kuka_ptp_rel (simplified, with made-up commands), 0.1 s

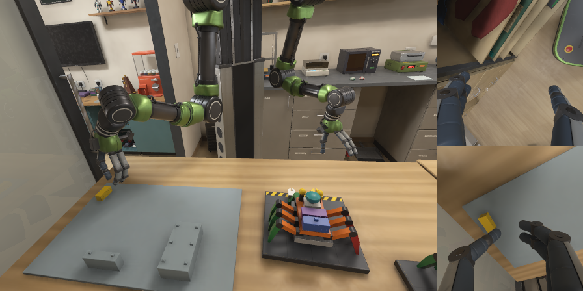R joints 64 3 113 -37 -96 -106, 216 -642 937, 12 -15 -98, 82 57 1, 30, tips 0 -24 145, 12 23 147, -12 23 147. L joints 0 -25 117 0 -107 0, 330 221 798, 42 0 -91, -91 0 -42, 126, tips 0 75 145, 12 -74 147, -12 -74 147. Torso joints 672. Base. Camera 841 -559 1312, -80 35 -48, 44 89 -8

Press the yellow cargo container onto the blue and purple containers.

R: PTP_REL {A1 1.38, A2 0.82, A3 -1.84, A4 1.56, A5 2.30, A6 -3.32}
R: GRIP(29.9)
